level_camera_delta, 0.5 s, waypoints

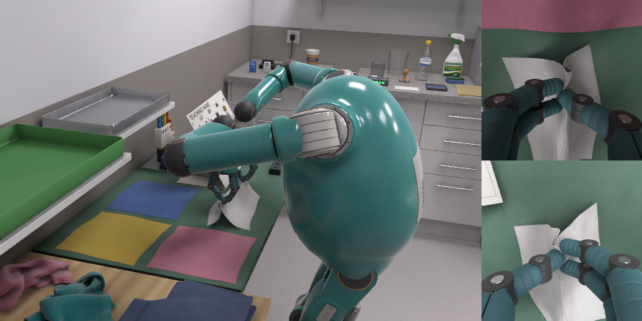R 29 691 1629, 0 100 0, 94 0 -33, 0, tips 0 -6 142, 12 6 144, -12 5 144. L -32 691 1452, 2 100 0, -94 2 33, 0, tips 0 5 142, 12 -6 144, -12 -6 144. Base. Camera 776, 1 36 93, 100 -3 0

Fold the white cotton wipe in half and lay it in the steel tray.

R500456500500500500500t500520487i500484492m500484491 L500456499500501500500t500480487i500517491m500516491 B500500500
